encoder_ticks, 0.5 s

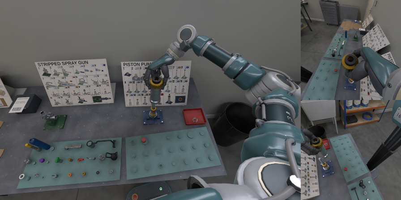R joints 62 52 -59 89 116 -82 -27, 482 -144 347, -48 18 -86, 37 93 -1, 37, tips 14 21 124, 23 73 125, 6 73 125, -10 42 56, -22 42 51. Torso joints 872. Base. Head -15 55. Camera 125 -24 783, 55 -15 -82, -26 -97 0
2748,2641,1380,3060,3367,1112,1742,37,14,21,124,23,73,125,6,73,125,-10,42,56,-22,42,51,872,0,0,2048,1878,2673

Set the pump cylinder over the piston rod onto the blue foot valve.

2773,2586,1364,2956,3354,1093,1696,22,20,63,106,21,50,118,6,51,117,-10,42,56,-21,42,51,873,0,0,2048,1878,2673
